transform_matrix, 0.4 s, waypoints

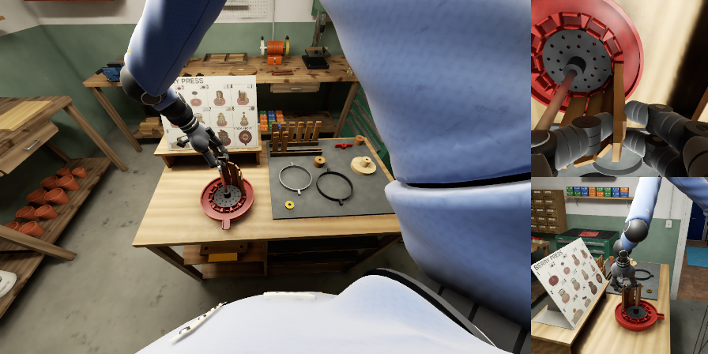R 655 65 1041, 1 -37 -93, 100 -9 4, 7, tips 0 -16 176, 15 14 178, -15 14 178. Base. Head -10 50. Camera 133 -15 1539, 63 -12 -77, -18 -98 0
matrix: 0.094 0.996 0.007 0.655 0.926 -0.085 -0.367 0.065 -0.365 0.041 -0.930 1.041; gripper: 0.007; thumb: 0.000 -0.016 0.176; index: 0.015 0.014 0.178; middle: -0.015 0.014 0.178
base: 0.000 0.000 0.000
head: -0.182 0.870

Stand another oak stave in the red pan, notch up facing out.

matrix: 0.094 0.996 0.007 0.654 0.926 -0.085 -0.367 0.066 -0.365 0.041 -0.930 1.029; gripper: 0.000; thumb: 0.000 -0.005 0.172; index: 0.015 0.005 0.175; middle: -0.015 0.006 0.175
